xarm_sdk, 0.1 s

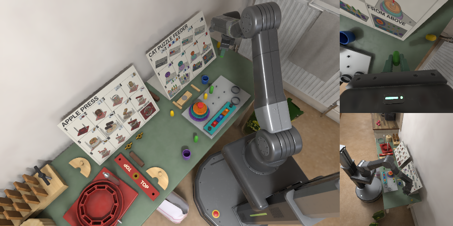R 670 -158 90, 1 0 -100, 77 -63 1, 19. Base. Camera -38 448 1068, 43 -15 -89, -39 -92 -3
arm.set_servo_cartesian([670.2, -158.1, 90.0, 179.7, -0.2, 50.7])
arm.set_gripper_position(145)
base.move(0.0, 0.0, 0.0)

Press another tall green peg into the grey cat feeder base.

arm.set_servo_cartesian([629.0, -127.2, 91.3, 180.0, 0.0, 50.7])
arm.set_gripper_position(0)
